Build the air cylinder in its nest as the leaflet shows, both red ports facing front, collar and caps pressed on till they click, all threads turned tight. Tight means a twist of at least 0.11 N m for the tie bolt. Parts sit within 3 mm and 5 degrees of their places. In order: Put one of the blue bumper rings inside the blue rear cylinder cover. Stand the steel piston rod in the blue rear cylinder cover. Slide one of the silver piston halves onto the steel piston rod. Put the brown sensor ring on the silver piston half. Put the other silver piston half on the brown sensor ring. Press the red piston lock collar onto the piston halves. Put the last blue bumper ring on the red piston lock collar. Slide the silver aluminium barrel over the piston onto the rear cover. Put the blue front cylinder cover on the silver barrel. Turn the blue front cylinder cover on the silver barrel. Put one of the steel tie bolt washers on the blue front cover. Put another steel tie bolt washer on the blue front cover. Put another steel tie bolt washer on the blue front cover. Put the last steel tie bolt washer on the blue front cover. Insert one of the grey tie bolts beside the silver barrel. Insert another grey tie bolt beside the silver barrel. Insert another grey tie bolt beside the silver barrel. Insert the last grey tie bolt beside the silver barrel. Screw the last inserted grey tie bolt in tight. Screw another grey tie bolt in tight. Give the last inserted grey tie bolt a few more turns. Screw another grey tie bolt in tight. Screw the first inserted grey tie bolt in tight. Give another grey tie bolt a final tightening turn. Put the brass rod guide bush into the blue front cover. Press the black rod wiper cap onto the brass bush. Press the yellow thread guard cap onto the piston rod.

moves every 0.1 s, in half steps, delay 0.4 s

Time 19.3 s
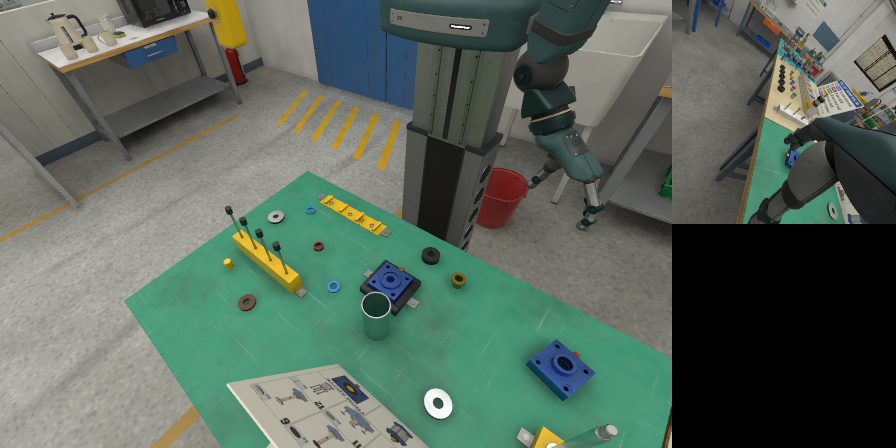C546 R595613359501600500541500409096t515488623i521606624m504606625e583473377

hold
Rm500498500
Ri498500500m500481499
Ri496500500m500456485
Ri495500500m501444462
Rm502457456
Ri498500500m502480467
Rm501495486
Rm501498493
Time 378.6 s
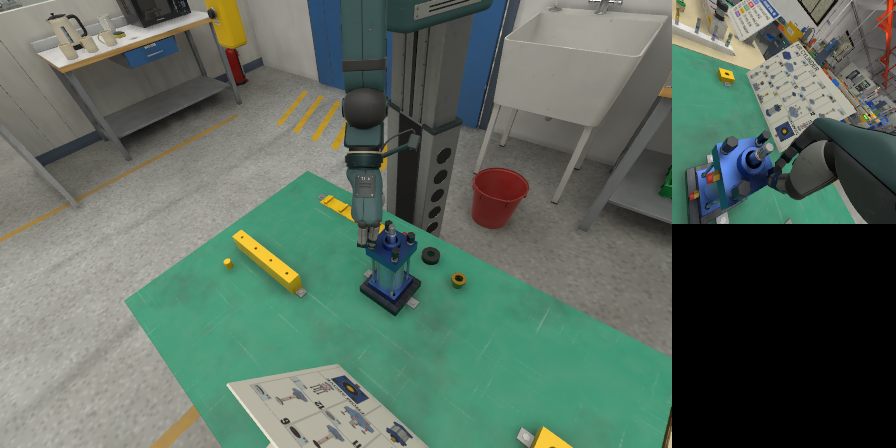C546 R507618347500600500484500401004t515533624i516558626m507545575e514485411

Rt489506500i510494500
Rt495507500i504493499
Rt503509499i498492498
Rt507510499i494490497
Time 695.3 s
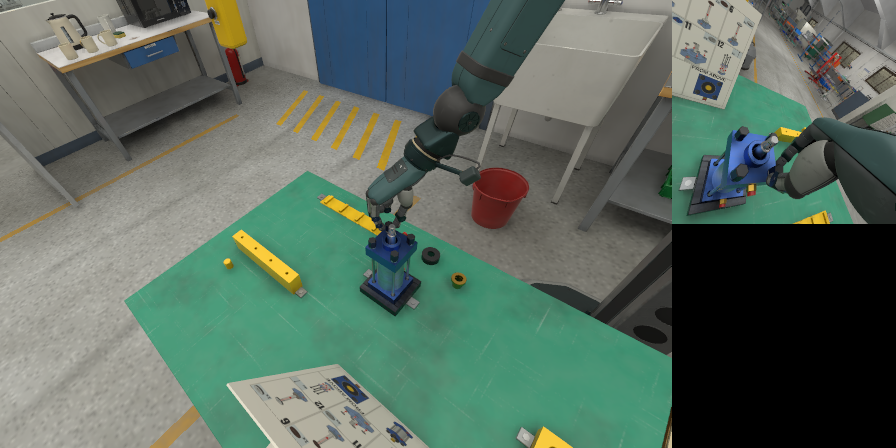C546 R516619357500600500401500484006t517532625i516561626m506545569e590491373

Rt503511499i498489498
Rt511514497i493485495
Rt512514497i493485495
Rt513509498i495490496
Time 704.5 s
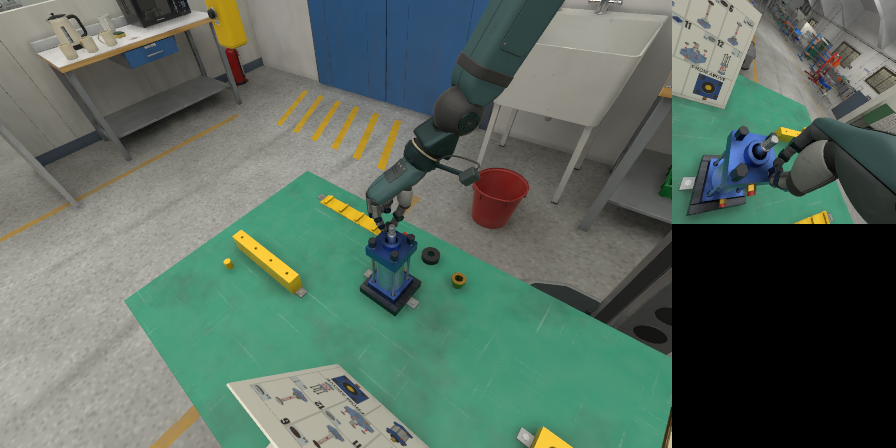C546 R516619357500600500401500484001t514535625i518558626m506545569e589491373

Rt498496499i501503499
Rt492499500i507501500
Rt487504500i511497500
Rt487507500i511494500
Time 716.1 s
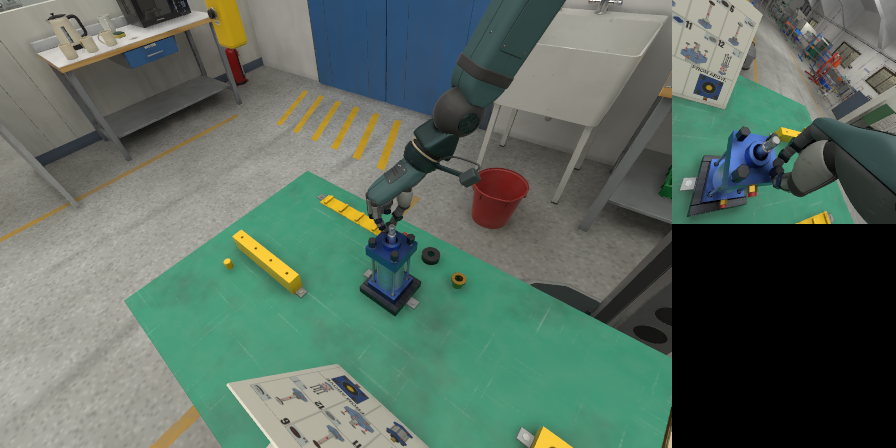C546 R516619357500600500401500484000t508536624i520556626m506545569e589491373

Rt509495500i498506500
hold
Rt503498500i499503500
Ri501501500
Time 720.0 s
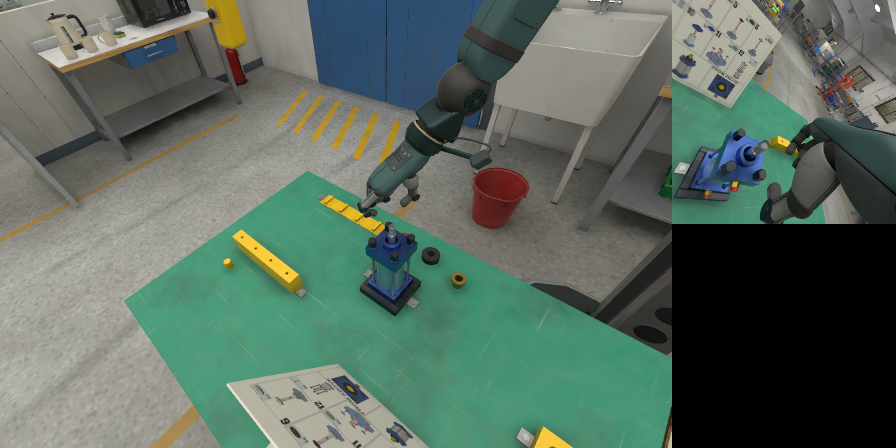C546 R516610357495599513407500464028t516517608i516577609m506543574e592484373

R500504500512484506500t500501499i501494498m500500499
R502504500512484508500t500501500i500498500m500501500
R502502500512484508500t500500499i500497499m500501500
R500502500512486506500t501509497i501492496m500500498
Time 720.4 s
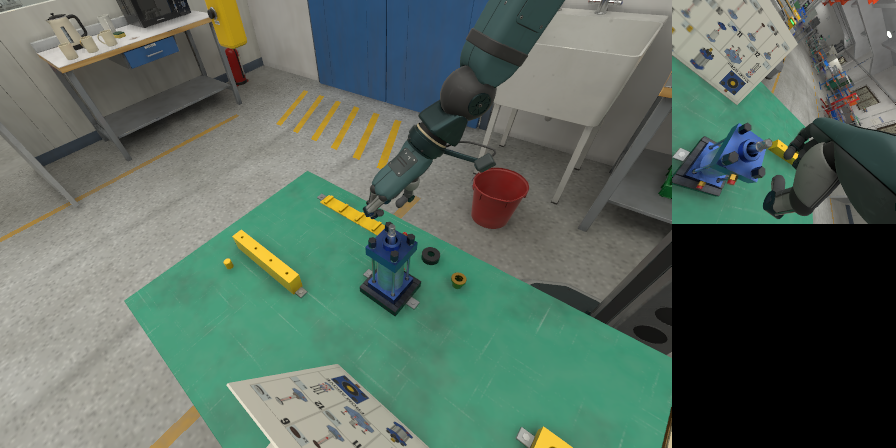C546 R516610358488597522412500452016t517524607i517568608m506543574e592484372

R500504500510488506500t501502500i500501500m500500501
hold
R502500500502498502500
hold
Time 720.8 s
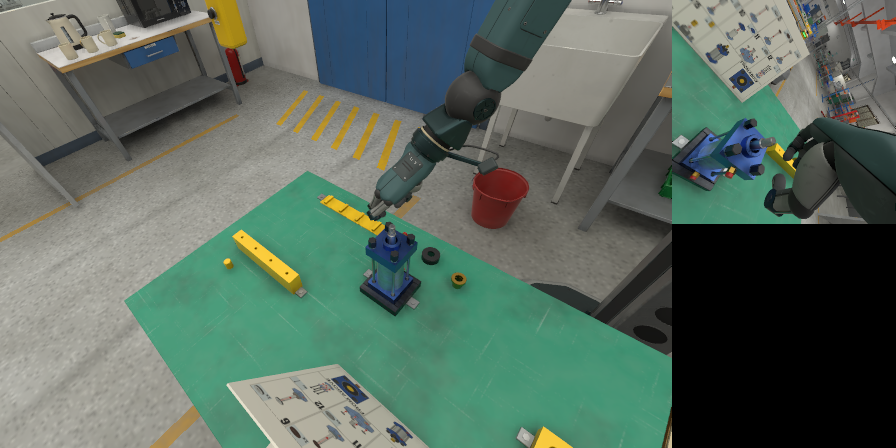C546 R516611358480594528419500442013t517526606i518564607m506544574e592484372

hold
R500516500
R500532500
R500540500
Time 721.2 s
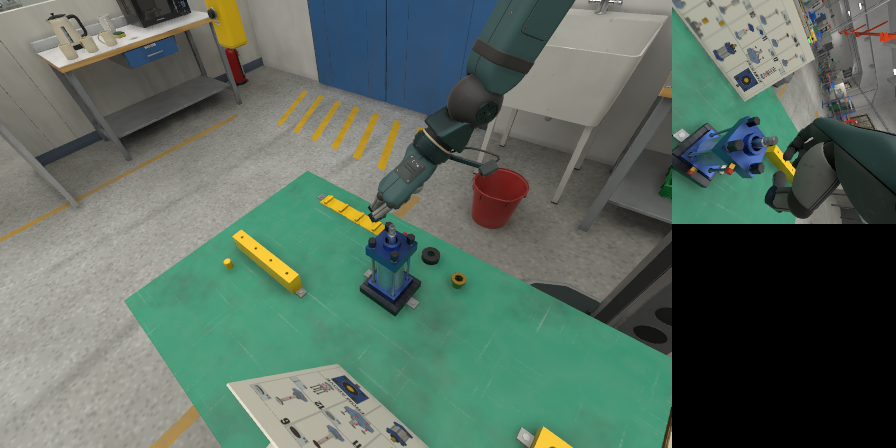C546 R516611358476592530421500438011t518528606i518565608m506544575e592485371

R498536500
R500528500
R502518500
R502508500
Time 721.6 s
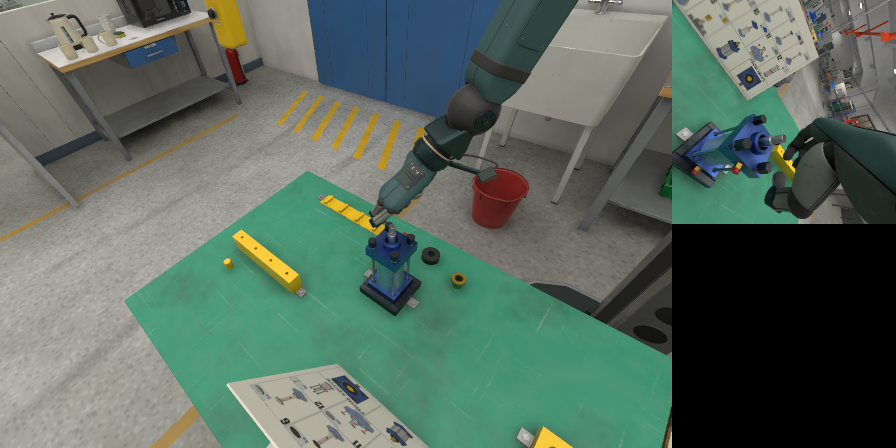C546 R516616358477592530421500438011t518528606i518565608m506544575e591488371

hold
R500500500
hold
Rt500505500i501495500
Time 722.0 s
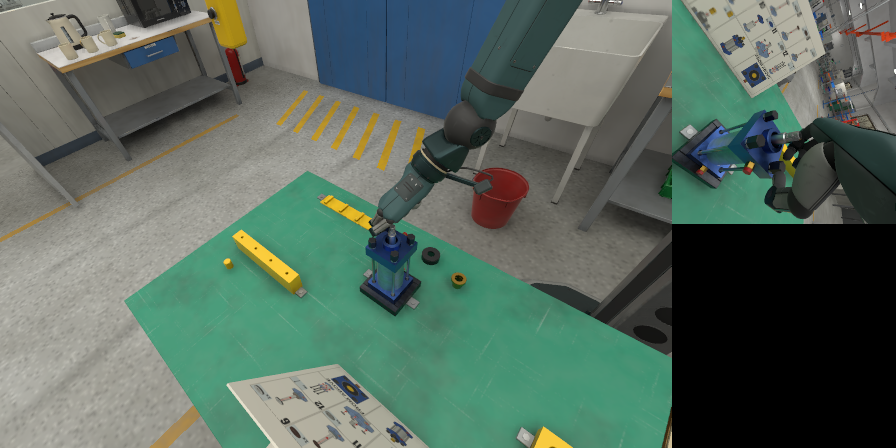C546 R516621358477592530421500438011t518528606i518565608m506544575e589493371

hold
Ri500495500
Ri500495500
Ri500495500
Rt500497500i500497500
Rt501507496i502492495m500500498
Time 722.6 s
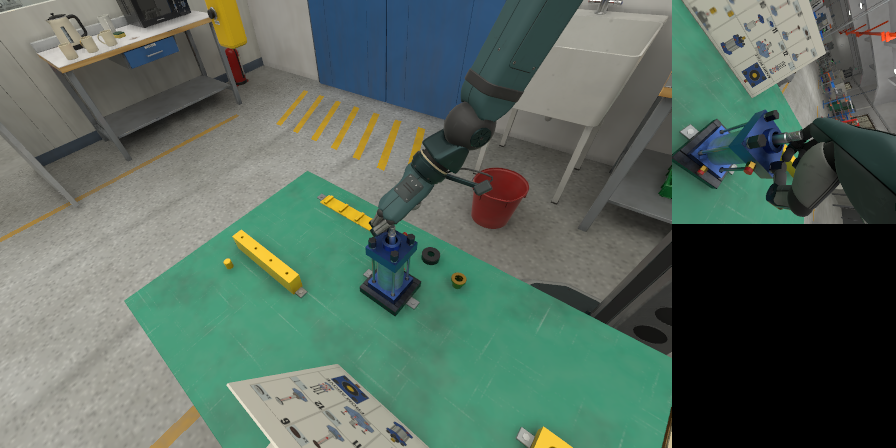C546 R516621358476592530421500438007t518531606i518562608m506544575e589493371

Rt502517490i504485489m500500497
Rt503523486i505479484m500500497
Rm500500497
Rt503524485i506476482m500500497
Rm500500497
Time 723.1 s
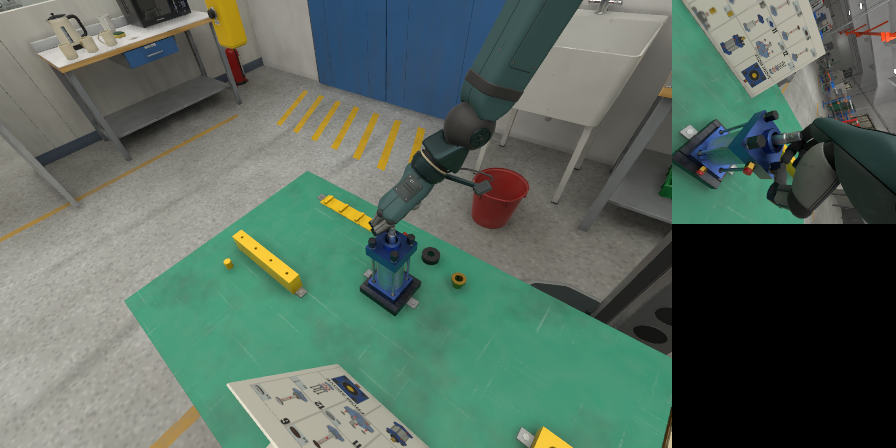C546 R515621358476592530421500438003t518533606i519558608m506544574e589493371

Rm500500497
R500502500498502498500m500500497
R500502500496506496500
R500502502492510494500m500500497
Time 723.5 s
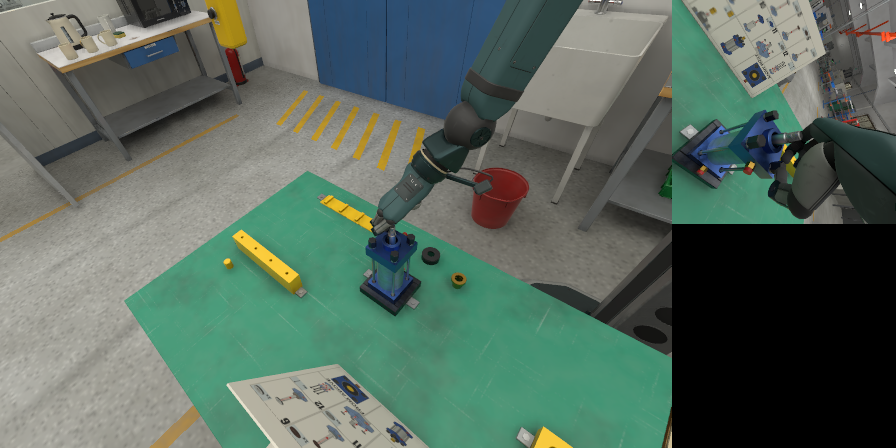C546 R516621358476592530421500438002t518534606i518559608m506544570e589493371

R500502502490514494500
R500502502488516494500
R500502502488516494500m500501498
R500502502488516494500
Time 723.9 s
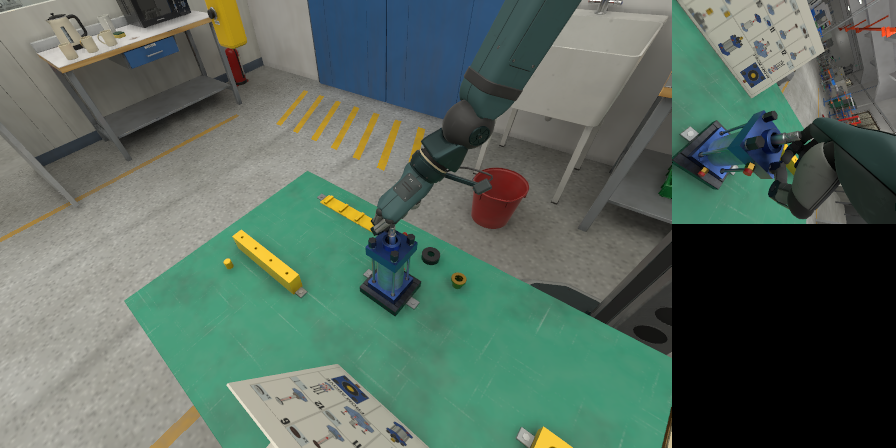C546 R516621358479594529419501441002t517534606i518558609m506544567e589493371

R500502502490516494500
R500502504490516494500
R500502504488516496500
R500502504488518496500
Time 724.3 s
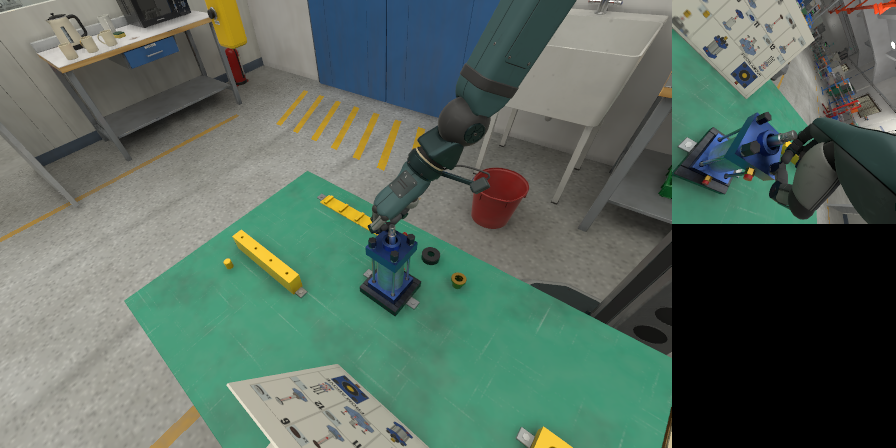C546 R516621358486596524414500449002t517534607i518558609m506544565e589493371

R500502504488518496500
R500502504488516496500
R500502502488516496500
R500504502488518496500
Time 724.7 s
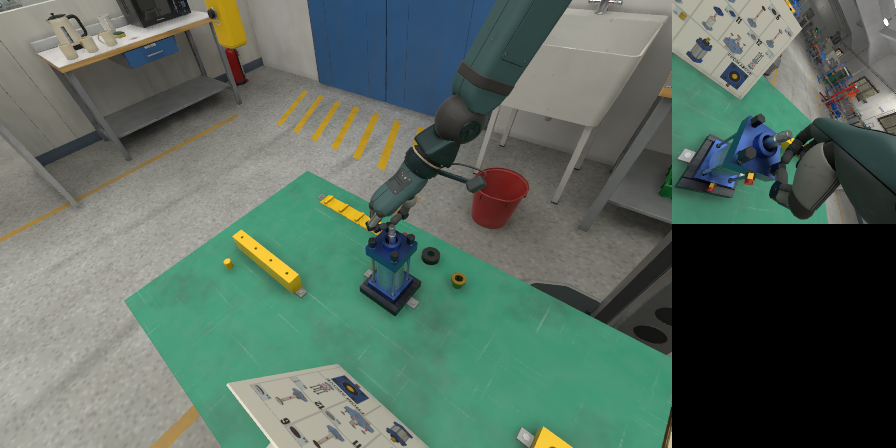C546 R516621358493598516408500460003t516534607i518558609m506545563e589493372

R502504504488518498500
R502504504488516498500
R502504502488516498500
R502504502488518498500
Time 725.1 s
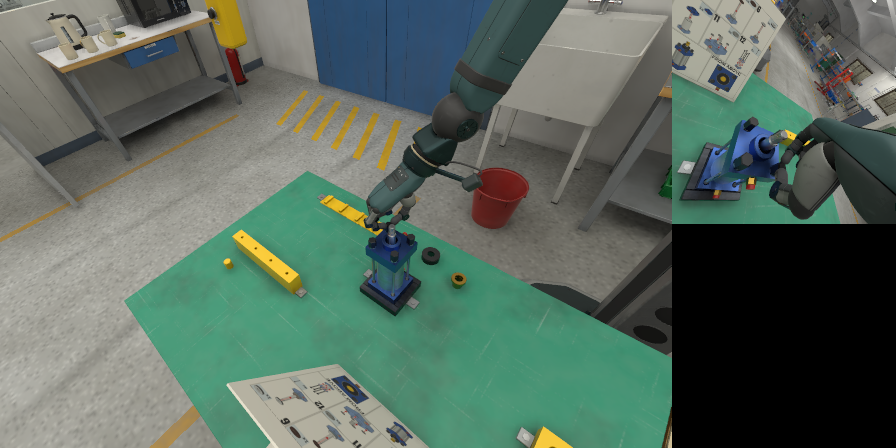C546 R516621358498600509404500472003t516534607i518558609m506545563e589493373

R502504504488518498500t505524483m500500499
R502504502488516498500
R502504502488516498500
R502504502488518500500
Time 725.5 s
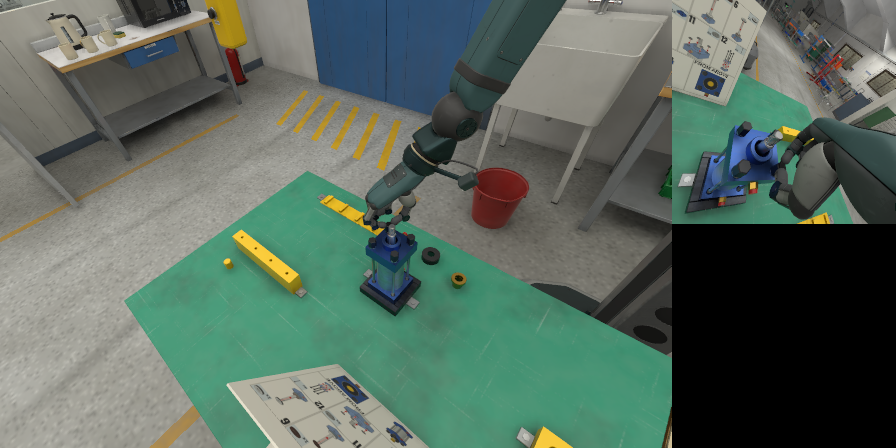C546 R516621358500600500401500483003t516534607i518558609m506545563e589493373

R502504502488518500500
R502504502488518500500
R502504502488516500500
R502504502490512500500
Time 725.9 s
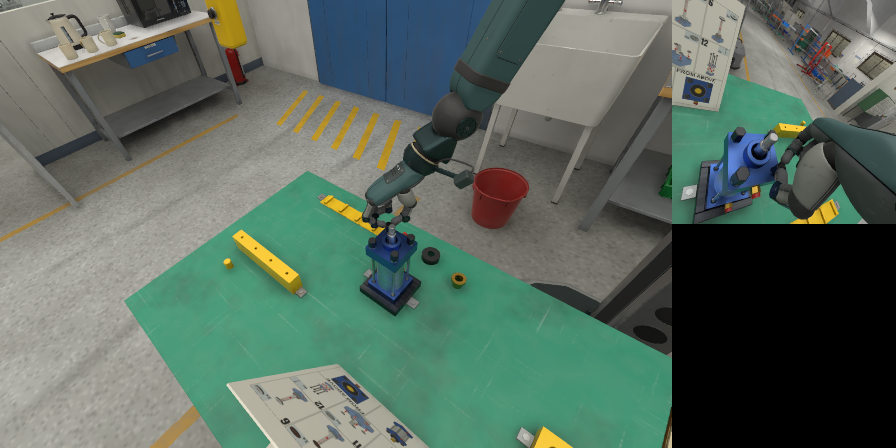C546 R516621357500600492400500495003t516534607i518558609m506545563e589493374

R502504502494508500500
hold
hold
R502504500496506500500t507524481i506476482
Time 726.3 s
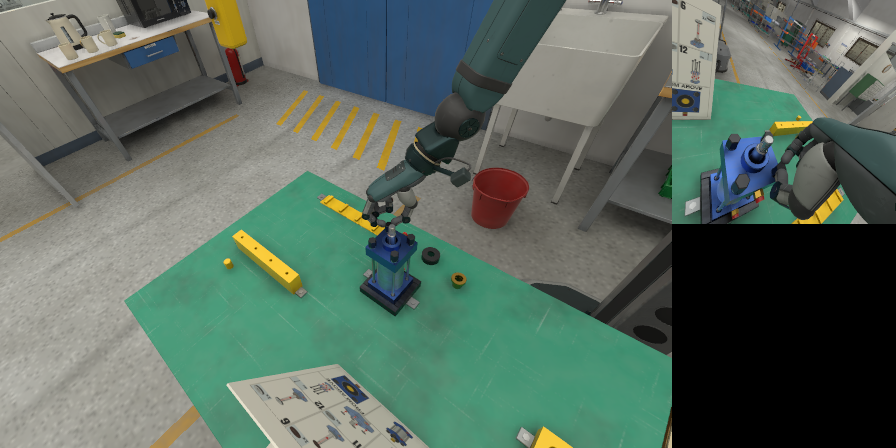C546 R516621357499599483400500507003t516534607i518558609m506545562e589493374

R502504502492512500500
R502504502490514500500
R502504502488516502500
R502504502488516502500
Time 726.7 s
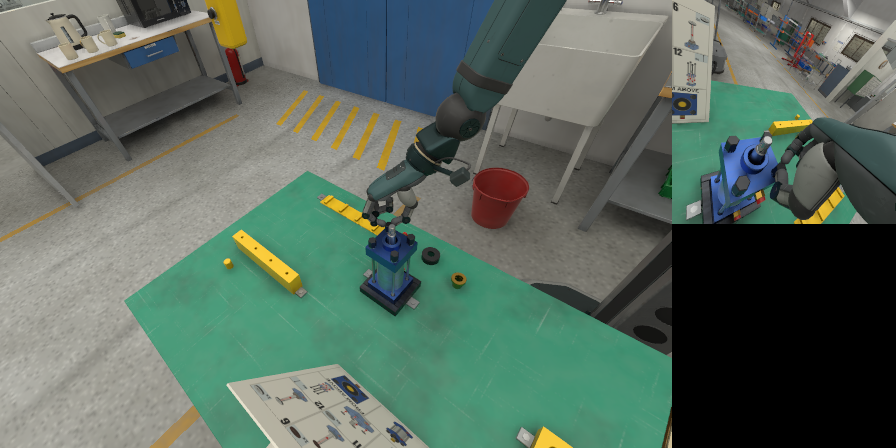C546 R516621357498598482400500509003t515534607i518558609m506545562e589493374

R502506502488516502500
R502506502488516502500
R502506502488514502500
R502506502488514502500
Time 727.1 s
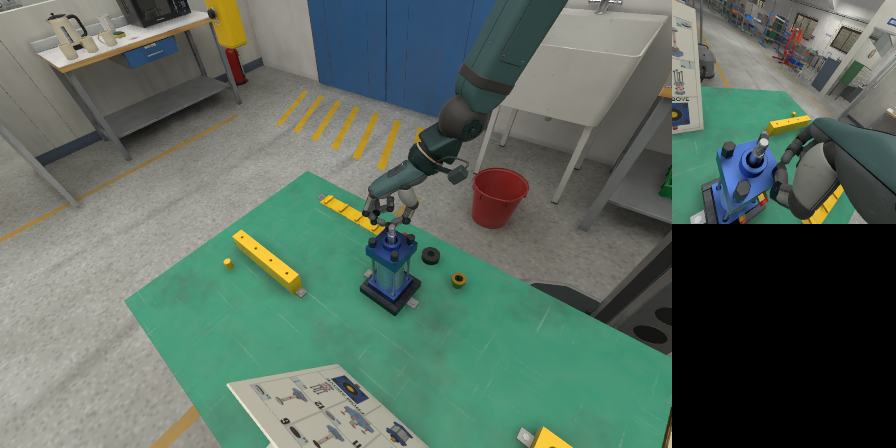C546 R516621357495597475402500517003t516534607i518558609m506545562e589493375

R502504502490512502500
Ri506477483
hold
R502504500498502500500
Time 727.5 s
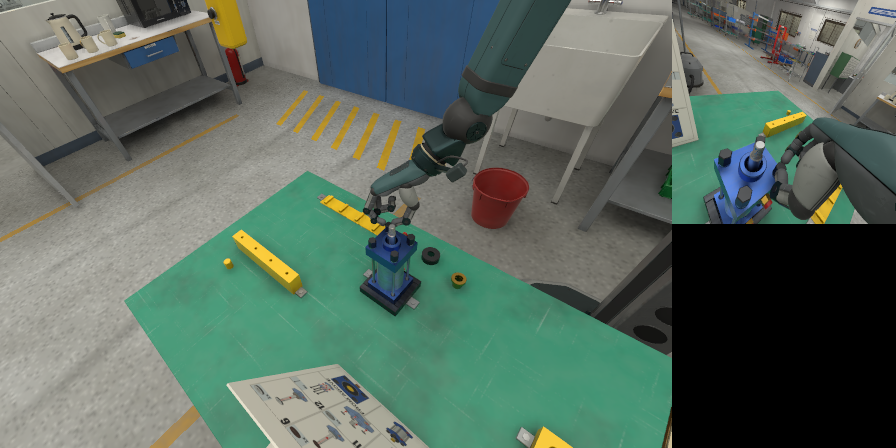C546 R516621357490594467404500528003t516534607i518558609m506545562e588494375

hold
hold
R502504500496504500500
R502506502492508502500
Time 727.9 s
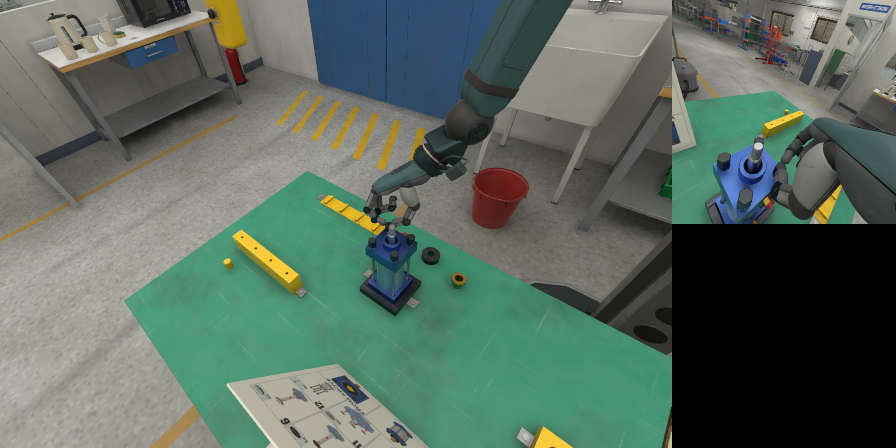C546 R516621357488593464405500532003t516534607i518559609m506545562e588494375

R502506502490512504500
R502506500488512504500
R502506500490510502500
R502506502492508502500
